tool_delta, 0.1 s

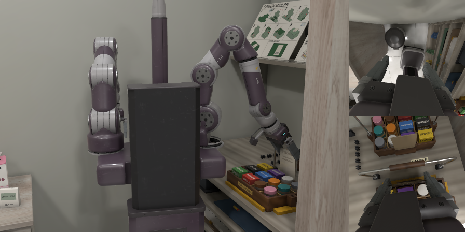R 432 461 1369, 56 82 15, 36 -7 -93, 89. L -286 472 1680, 0 100 0, 99 0 16, 94. Base. Camera 605, 0 22 97, 100 1 0

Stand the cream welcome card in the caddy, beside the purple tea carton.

R497504503504500503497 L500500500 B500500500
